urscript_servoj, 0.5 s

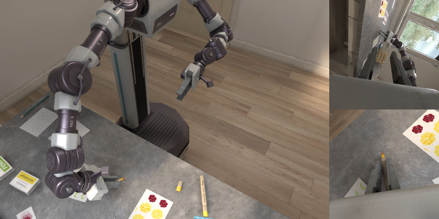R joints 65 79 -123 44 -25 75 -158, 319 -615 27, 26 63 -73, 90 -42 -4, 14. L joints 39 13 -69 111 -32 -17 -37, 346 -245 159, 1 -97 -26, 9 -26 96, 34. Torso joints 689. Camera 699 -883 871, -37 57 -73, 84 55 -1
servoj([1.1326, 1.3739, -2.1431, 0.7638, -0.4292, 1.3154, -2.7619]) # right
rq_move(221) # right
servoj([0.6736, 0.2222, -1.1976, 1.9361, -0.5576, -0.3019, -0.6418]) # left
rq_move(172) # left
set_torso([0.689])

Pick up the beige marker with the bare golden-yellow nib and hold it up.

servoj([0.6488, 1.5105, -1.5519, 0.9705, -0.3338, 1.2609, -2.3648]) # right
rq_move(255) # right
servoj([0.6309, 0.1793, -1.2049, 1.8981, -0.5298, -0.3179, -0.6241]) # left
